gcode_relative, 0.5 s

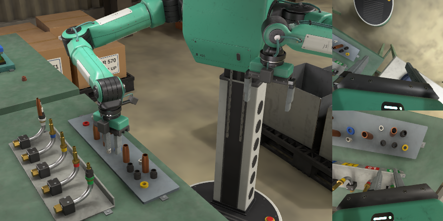R 622 -142 139, 1 0 -100, 9 100 0, 33. L 426 282 331, 0 0 -100, 0 100 0, 110. Base. Camera 1501 606 884, -75 -47 -47, -52 85 -1

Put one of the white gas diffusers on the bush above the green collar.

T1 G91 G1 X-106.3 Y8.5 Z-28.1 A0.2 B-0.1 C3.8 S32.7
